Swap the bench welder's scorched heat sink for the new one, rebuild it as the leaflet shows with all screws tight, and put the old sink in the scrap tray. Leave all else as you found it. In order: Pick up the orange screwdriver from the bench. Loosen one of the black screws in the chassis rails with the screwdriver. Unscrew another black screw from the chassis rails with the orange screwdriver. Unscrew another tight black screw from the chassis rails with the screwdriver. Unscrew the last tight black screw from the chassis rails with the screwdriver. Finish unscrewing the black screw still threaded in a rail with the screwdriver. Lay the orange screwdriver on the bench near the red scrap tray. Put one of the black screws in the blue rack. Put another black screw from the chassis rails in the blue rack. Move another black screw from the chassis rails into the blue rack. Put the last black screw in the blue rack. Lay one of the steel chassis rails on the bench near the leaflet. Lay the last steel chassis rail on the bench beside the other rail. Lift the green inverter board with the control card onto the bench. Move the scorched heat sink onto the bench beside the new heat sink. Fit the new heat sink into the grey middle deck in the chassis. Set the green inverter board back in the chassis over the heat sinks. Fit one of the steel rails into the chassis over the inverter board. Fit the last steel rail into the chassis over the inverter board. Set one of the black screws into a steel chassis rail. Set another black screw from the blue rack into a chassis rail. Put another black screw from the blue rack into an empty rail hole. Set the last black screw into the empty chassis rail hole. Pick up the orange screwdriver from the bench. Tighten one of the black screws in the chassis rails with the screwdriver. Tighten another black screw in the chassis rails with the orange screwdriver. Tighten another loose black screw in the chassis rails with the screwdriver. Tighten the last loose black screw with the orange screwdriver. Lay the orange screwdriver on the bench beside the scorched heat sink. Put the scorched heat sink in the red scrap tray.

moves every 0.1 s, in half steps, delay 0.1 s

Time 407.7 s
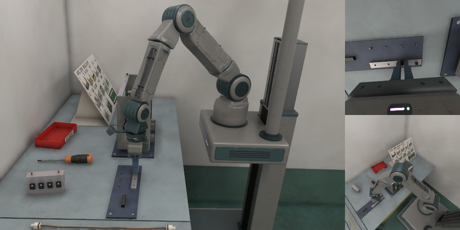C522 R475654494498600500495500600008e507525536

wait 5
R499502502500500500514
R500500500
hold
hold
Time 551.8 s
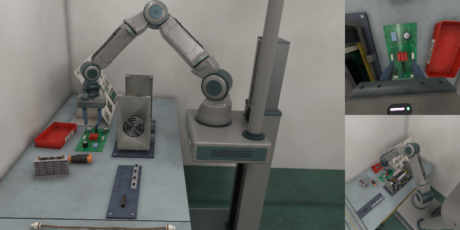C522 R422642562501600498400501496047e483527588

R500528503
R499530502
R500528500
R501516498
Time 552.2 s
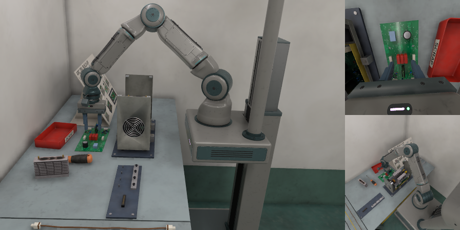C522 R422648562500600498400500496047e481530588

hold
R500500500
hold
hold
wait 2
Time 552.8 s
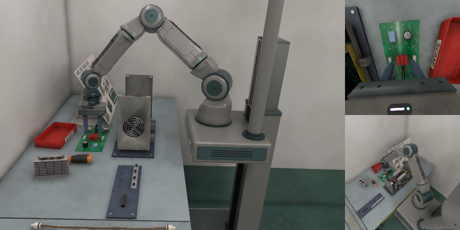C522 R422649562500600498400500496047e480531588

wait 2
R500512500
R500524500
R500530500
R500528497
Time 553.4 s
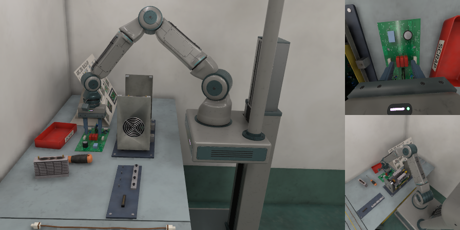C522 R422654562500600498400500496047e478533587

R500520500
R499510502
R502506501
R500508500
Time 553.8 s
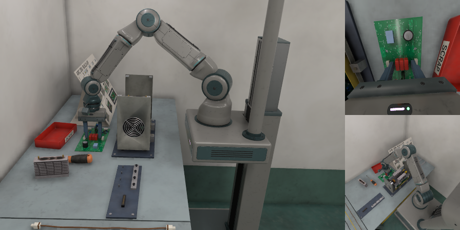C522 R422657562500600498400500496047e477535587

hold
hold
hold
R501500498500500500493
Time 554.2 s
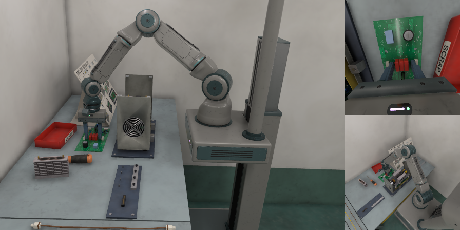C522 R421657562500600498400500496047e477535587

hold
R500500500500500500493
hold
R500500500500500500493
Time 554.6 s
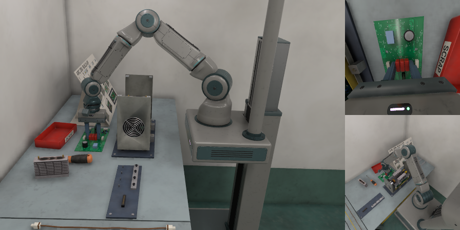C522 R421657562500600498400500496035e477535587

hold
hold
R500500500500500500504
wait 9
R500490500
R500480500
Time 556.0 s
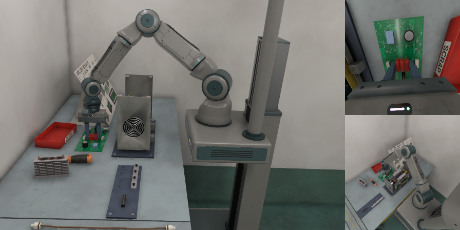C522 R421657562500600498400500496035e477535587

R502476501
R502474501
R500460503
R500444503
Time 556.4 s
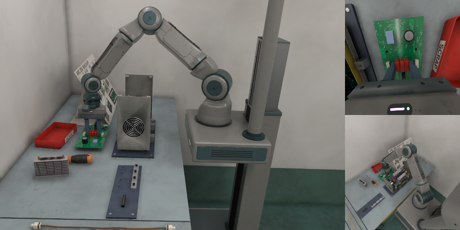C522 R422651562500600498400500496035e480531587

R504438505
R505440506
R504440508
R504436505e530472510
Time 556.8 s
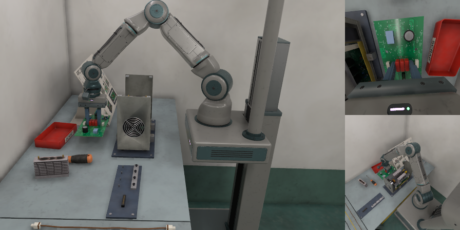C522 R422637563500600498400500496035e487524588

R502436504
R502438504
R509442504
R517444507
